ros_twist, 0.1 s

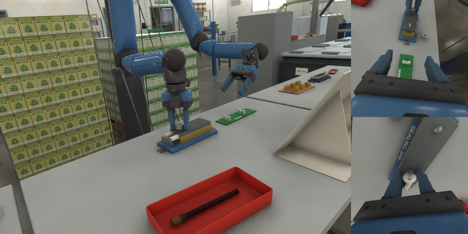R 323 -330 69, 0 0 -100, 98 21 0, 39. L 445 -60 129, -36 -73 -59, -90 44 0, 80. Base. Camera 667 -1016 390, -43 83 -35, 90 43 -8

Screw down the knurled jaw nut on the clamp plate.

right_twist: {linear: {x: 0.001, y: -0.005, z: -0.001}, angular: {x: 0.00, y: 0.00, z: 1.95}}
right_gripper: {position: 0.039}
left_twist: {linear: {x: 0.000, y: 0.000, z: 0.000}, angular: {x: 0.00, y: 0.00, z: 0.00}}
left_gripper: {position: 0.080}
cmd_vel: {linear: {x: 0.000, y: 0.000}, angular: {z: 0.00}}
